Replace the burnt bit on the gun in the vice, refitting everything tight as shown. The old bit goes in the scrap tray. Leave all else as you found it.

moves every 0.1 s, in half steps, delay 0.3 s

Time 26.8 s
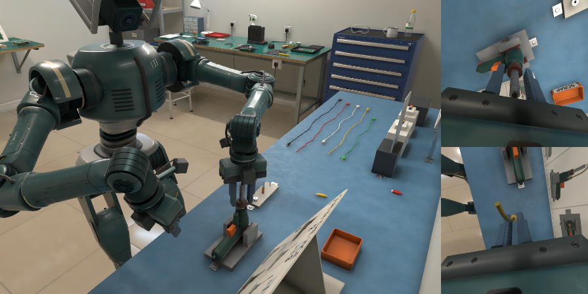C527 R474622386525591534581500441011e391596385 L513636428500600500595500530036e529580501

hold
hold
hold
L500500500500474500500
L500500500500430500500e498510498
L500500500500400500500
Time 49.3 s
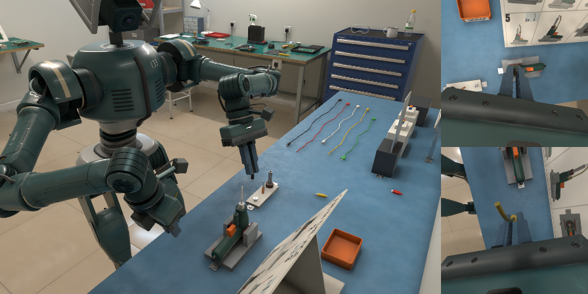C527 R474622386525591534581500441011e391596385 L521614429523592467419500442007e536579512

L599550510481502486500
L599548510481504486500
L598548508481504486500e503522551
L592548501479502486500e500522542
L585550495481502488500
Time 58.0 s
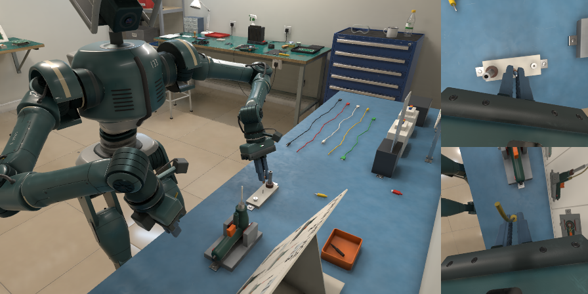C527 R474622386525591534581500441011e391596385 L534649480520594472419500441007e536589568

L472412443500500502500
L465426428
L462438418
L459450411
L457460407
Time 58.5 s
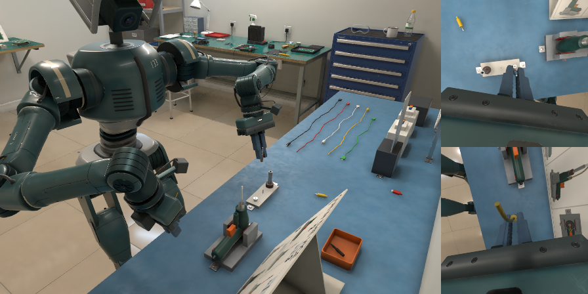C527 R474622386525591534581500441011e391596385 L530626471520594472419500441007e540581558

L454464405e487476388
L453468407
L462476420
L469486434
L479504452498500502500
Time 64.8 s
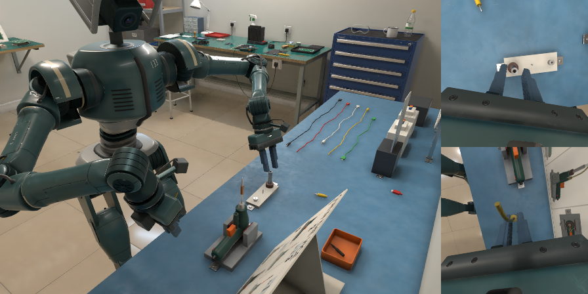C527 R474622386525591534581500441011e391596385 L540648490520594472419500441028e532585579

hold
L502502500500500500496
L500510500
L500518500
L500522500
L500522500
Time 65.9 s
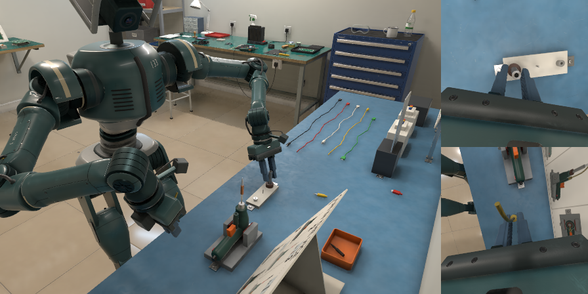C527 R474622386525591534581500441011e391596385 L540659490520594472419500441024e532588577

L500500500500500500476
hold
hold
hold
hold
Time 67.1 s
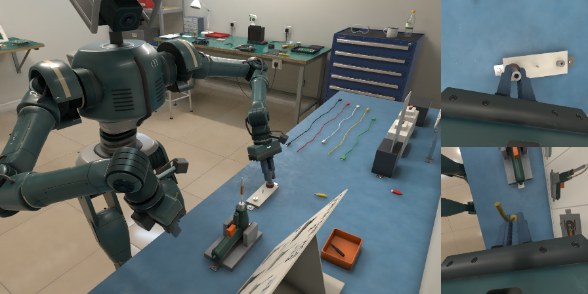C527 R474622386525591534581500441011e391596385 L540658490520594472419500441012e532586577

L500410500
L500398498
L495394491
L492396483
L485398466e523480454
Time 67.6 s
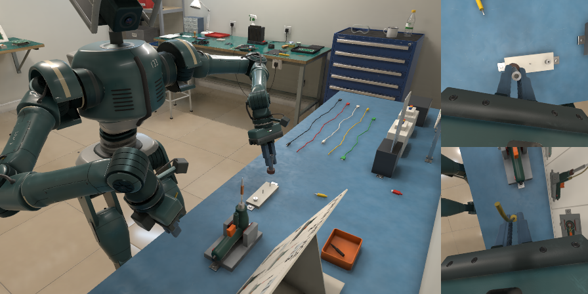C527 R474622386525591534581500441011e391596385 L540641490520594472419500441012e532582580

L477406451e531478437
L470418437
L466434424
L461450412
L458466405498500502500
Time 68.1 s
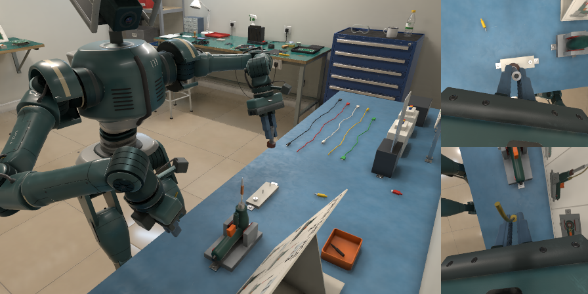C527 R474622386525591534581500441011e391596385 L537614484520594472419500442012e536576571

L456476403
L456484405
L454486401
L454488399
L455490407500500500500
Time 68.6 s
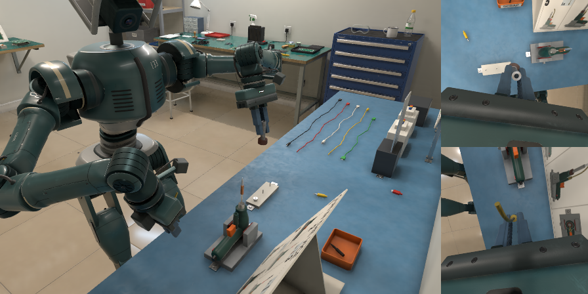C527 R474622386525591534581500441011e391596385 L527601461520594472419500441012e542572542

L460492419
L471500435
L479514454
L487526471
L495534485
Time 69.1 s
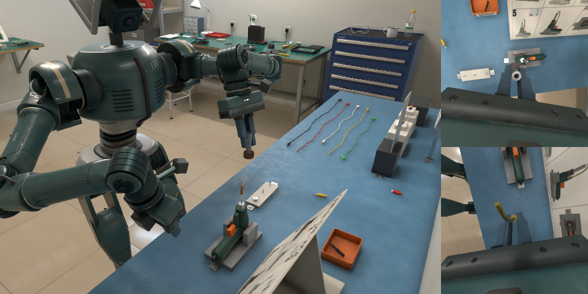C527 R474622386525591534581500441011e391596385 L516598435520594473419501441012e536568514

L499530494
L500516500
hold
hold
L500500500
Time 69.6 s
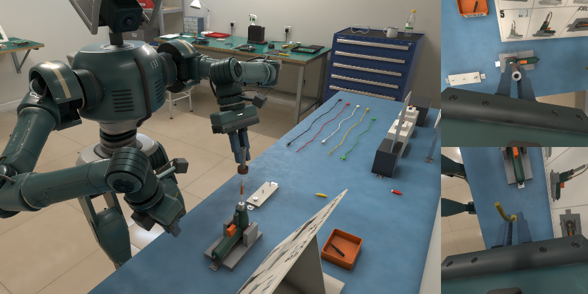C527 R474622386525591534581500441011e391596385 L513605428520594472419500441012e534571508

L500506500
L500516498
L500524498
L500526500
L500526500
L500526500
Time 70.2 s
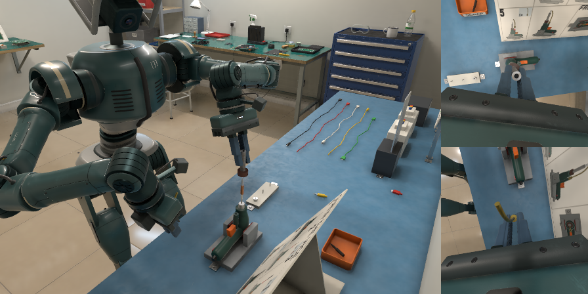C527 R474622386525591534581500441011e391596385 L513607428520594472419500441012e534572508

L500528500
L500528500
L500528500
L500532500
L500536500
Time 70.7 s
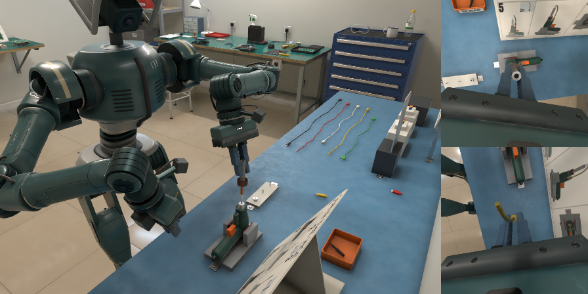C527 R474622386525591534581500441011e391596385 L513613428520594472419500441012e534576509

L500538500
L500536500
L500532500
L500526500
L500520500
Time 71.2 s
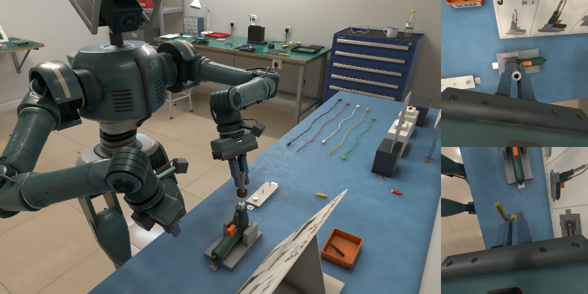C527 R474622386525591534581500441011e391596385 L513623428520594472419500441012e534580510

L500514500
L500512500
L500508500
hold
hold
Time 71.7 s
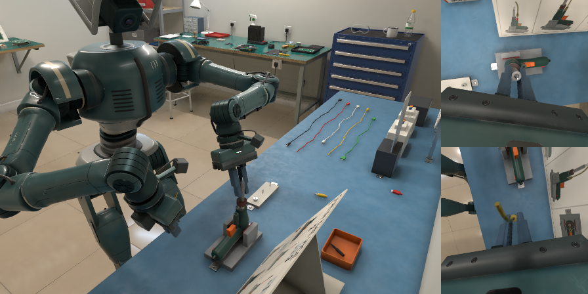C527 R474622386525591534581500441011e391596385 L513629428520594472419500441012e534583510

hold
L500500500500500500524
hold
hold
hold
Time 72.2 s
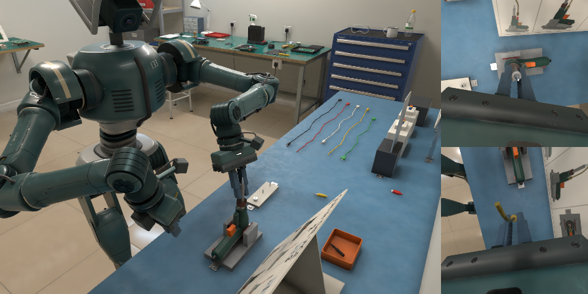C527 R474622386525591534581500441011e391596385 L513630428520594472419500441012e534584510

hold
hold
L500504500506500505500
L500510500515500512500
L500514500522500516500
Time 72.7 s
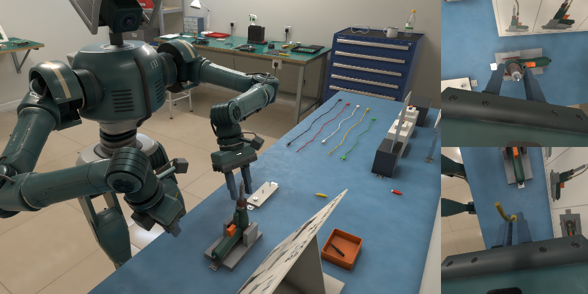C527 R474622386525591534581500441011e391596385 L513630428520594472419500441036e534584510

L500516500526500519500
L498514500526500519500
L498514502526500519500
L500510502519500514500
L500506500509500507500
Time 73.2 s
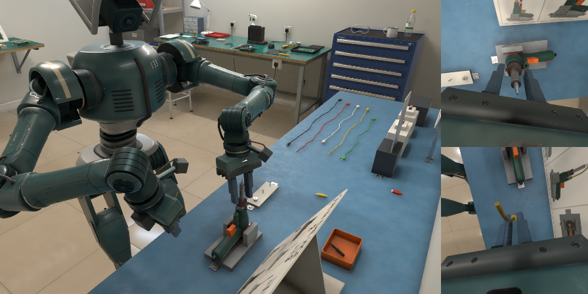C527 R474622386525591534581500441011e391596385 L513633428510599486419500441036e532584506

hold
hold
hold
L500500500500500500464
hold
hold
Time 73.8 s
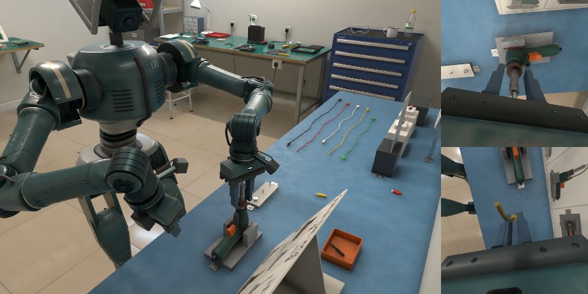C527 R474622386525591534581500441011e391596385 L513635428500600500419500441036e529585501

hold
L500500500500524500500
L500500500500568500500
L500500500500602500500
L500500500500612500500
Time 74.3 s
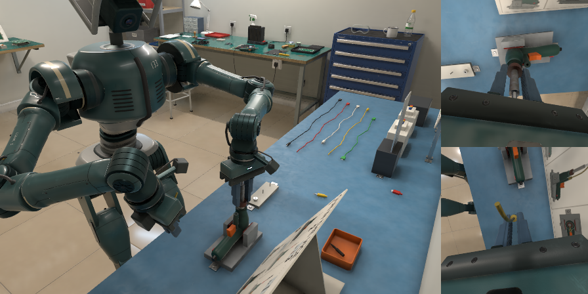C527 R474622386525591534581500441011e391596385 L513635428500600500419500441026e529585501

L500500500500612500500
L500500500500612500500
L500500500500614500500
L500500500500614500500
L500500500500614500500
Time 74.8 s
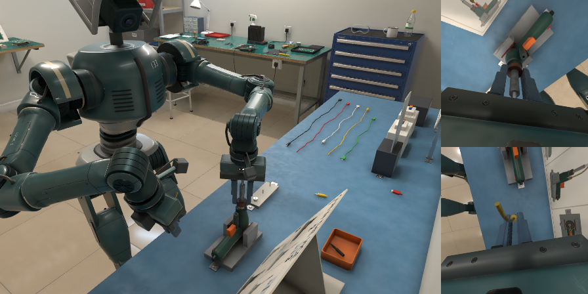C527 R474622386525591534581500441011e391596385 L513635428500600500402500521026e529583501

L498500500500614500500
L498500500500612500500
L498500500500610500500
L498500500500612500500
L498500500500612500500
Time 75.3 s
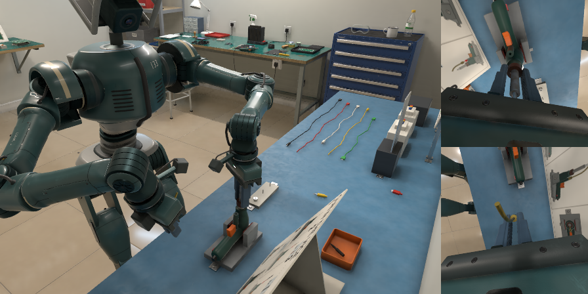C527 R474622386525591534581500441011e391596385 L513635428500600500470500595026e529581501

L498500500500614500500
L498500500500614500500
L500500500500612500500
L500500500500614500500
L500500500500588500500
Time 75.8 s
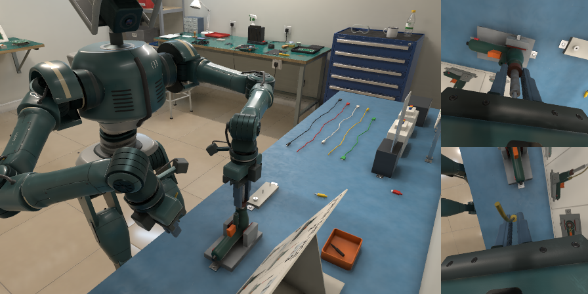C527 R474622386525591534581500441011e391596385 L513635428500600500567500575026e529580501

L500500500500542500500
hold
L500500500500502498500
hold
hold
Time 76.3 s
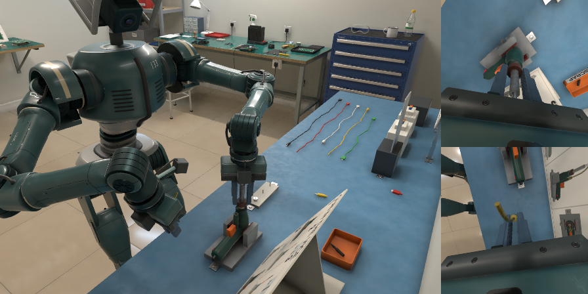C527 R474622386525591534581500441011e391596385 L513635428500600500600500503026e529579501

L500500500500500500510
hold
hold
hold
L500500500500476500500
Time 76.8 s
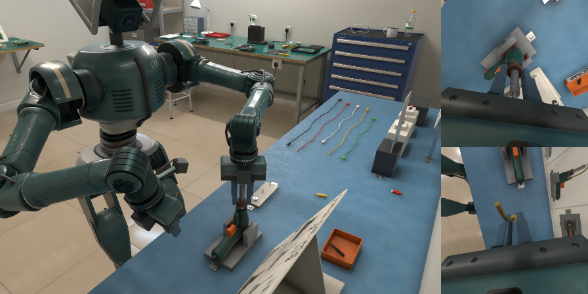C527 R474622386525591534581500441011e391596385 L513635428500600500600500502031e529579501

L500500500500434500500
L500500500500404500500
L500500500500394500500
L500500500500392500500
L500500502500394500500
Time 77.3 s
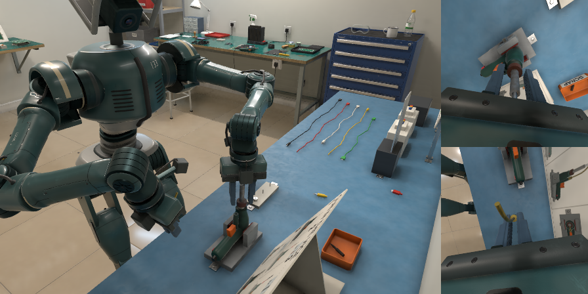C527 R474622386525591534581500441011e391596385 L513635428500600500597500524036e529579501

L500500502500394500500
L500500500500394502500
L500500500500392502500
L500500500500394500500
L500500500500394500500
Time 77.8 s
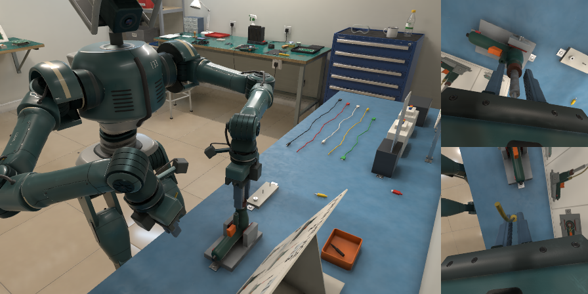C527 R474622386525591534581500441011e391596385 L513635428500600500535500594036e529580501

L498500500500392500500
L500500500500392500500
L500500500500394500500
L500500500500394500500
L500500500500394500500
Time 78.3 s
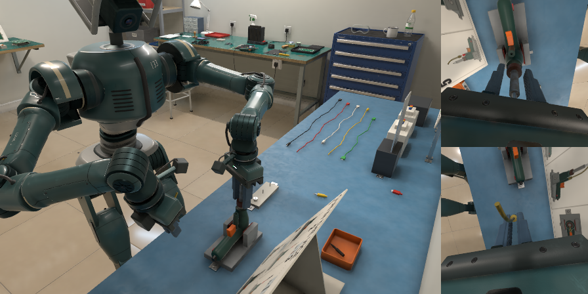C527 R474622386525591534581500441011e391596385 L513635428500600500441500580036e529581501

L500500500500394500500
L500500500500392500500
L500500500500394500500
L500500500500394500500
L500500500500394500500
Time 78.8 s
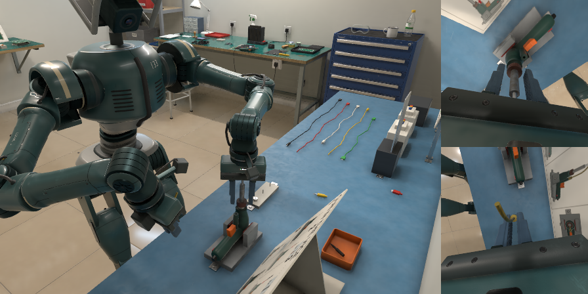C527 R474622386525591534581500441011e391596385 L513635428500600500400500495036e529583501

L500500500500392500500
L500500500500394500500
L500500500500394500500
L500500500500394500500
L500500500500394500500
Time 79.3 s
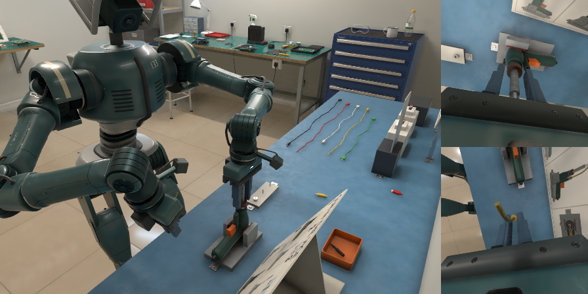C527 R474622386525591534581500441011e391596385 L513635428500600500450500414036e529584501

L500500500500394500500
L500500500500394500500
L500502502500416500500
L500500500500458500500
hold
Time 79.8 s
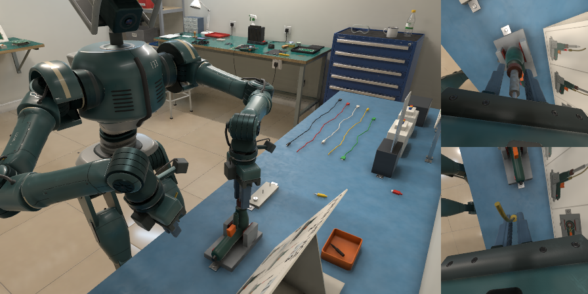C527 R474622386525591534581500441011e391596385 L513635428500600500544500410036e528586501

hold
L500500500500500500464
hold
hold
hold
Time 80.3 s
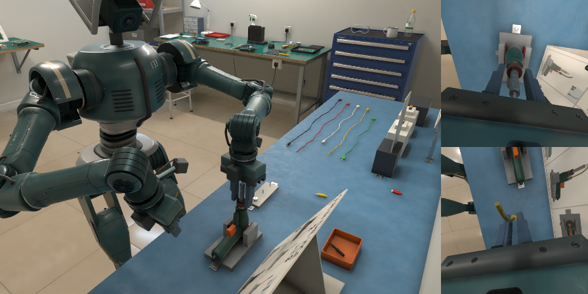C527 R474622386525591534581500441011e391596385 L513635428501600500574500433036e528587501

hold
hold
L500500500500524500500
L500500500500566500500
L500500500500594500500
L500500500500606500500
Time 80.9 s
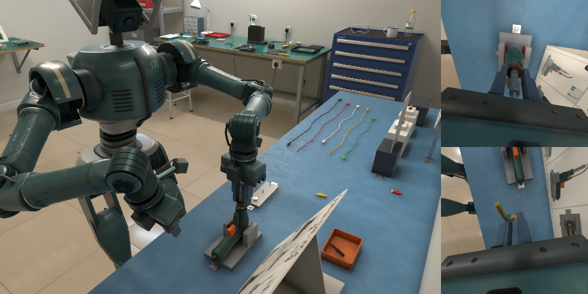C527 R474622386525591534581500441011e391596385 L513635428500600500574500433026e528587501

L500500500500606500500
L500500500500606500500
L500500500500606500500
L500500500500606500500
L500500500500608500500
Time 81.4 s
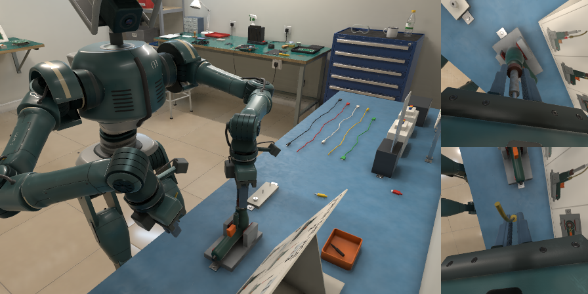C527 R474622386525591534581500441011e391596385 L513635428500600500503500400026e529585501

L500500500500608500500
L500500500500606498500
L500500500500606498500
L500500500500606500500
L500500500500606500500
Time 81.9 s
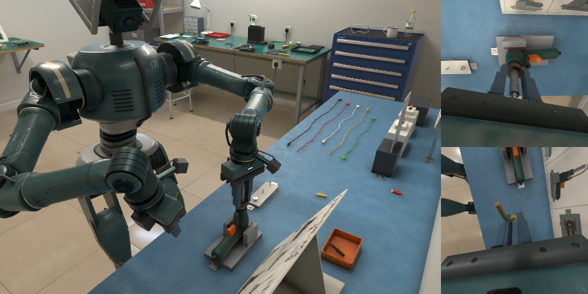C527 R474622386525591534581500441011e391596385 L513635428500600500418500442026e529583501

L500500500500608498500
L500500500500606498500
L500500500500606500500
L500500500500606500500
L500500500500608500500
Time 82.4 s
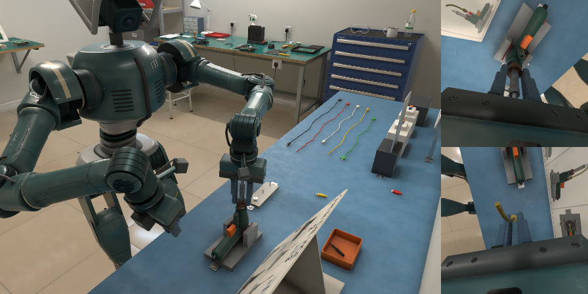C527 R474622386525591534581500441011e391596385 L513635428500600500407500536026e529582501

L500500500500608500500
L500500500500606500500
L500500500500606500500
L500500500500606500500
L500500500500606500500
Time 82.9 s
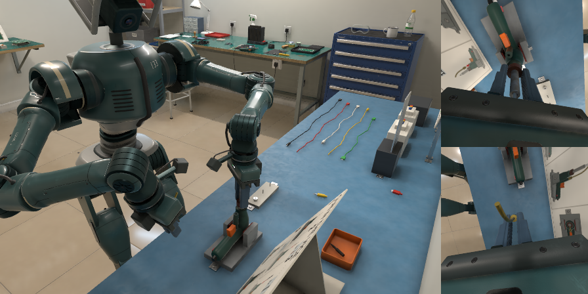C527 R474622386525591534581500441011e391596385 L513636428500600500479500598026e529580500

L500500500500606500500
L500500500500608500500
L500500500500608500500
L500500500500608500500
L500500500500584500500
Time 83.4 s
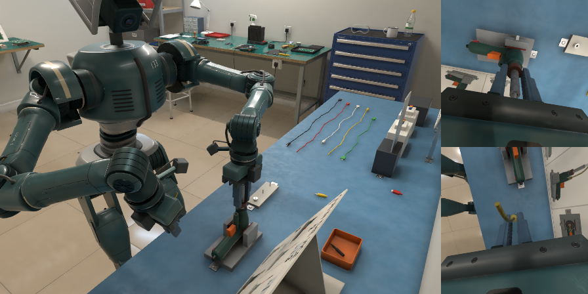C527 R474622386525591534581500441011e391596385 L513636428500600501562500579026e529579500

L500500500500542500500
hold
hold
L500500500500500500510
hold
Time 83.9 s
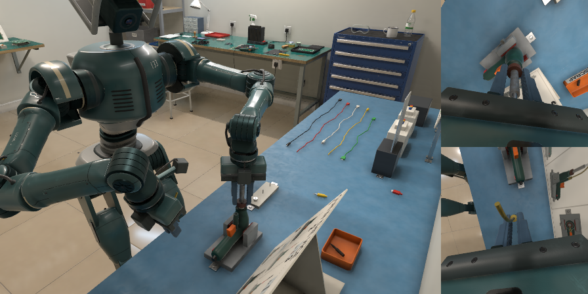C527 R474622386525591534581500441011e391596385 L513636428500600501600500503026e529579500

hold
hold
L500500500500492500500
L500500500500456500500
L500500500500416500500
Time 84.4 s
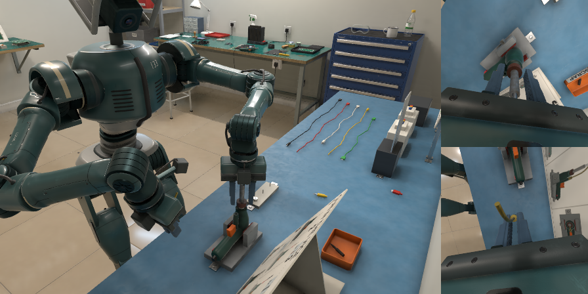C527 R474622386525591534581500441011e391596385 L513636428500600501600500502036e529579500

L500500500500396500500
L500500500500394500500
L500500500500394500500
L500500500500394500500
L500500500500392500500
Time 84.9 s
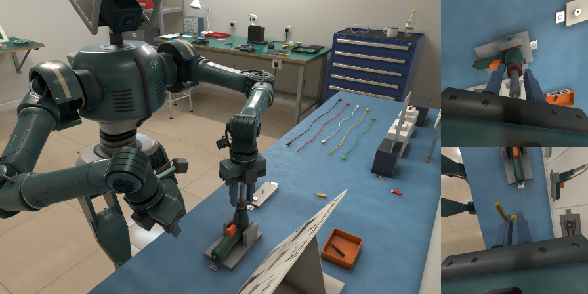C527 R474622386525591534581500441011e391596385 L513636428500600501586500551036e529579500

L500500500500394500500
L500500500498394500500
L500500500498394500500
L500500500500394500500
L500500500500392500500
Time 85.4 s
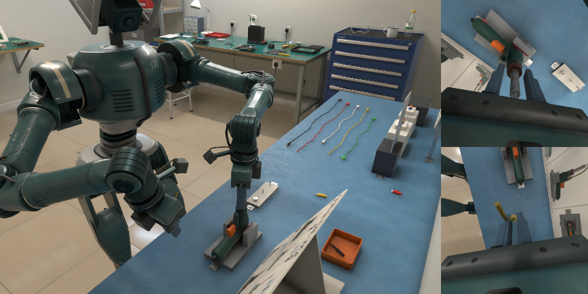C527 R474622386525591534581500441011e391596385 L513636428500600500515500599036e529580500

L500500500500392500500
L500500500500394500500
L500500500500394500500
L500500500500392500500
L500500500500394500500
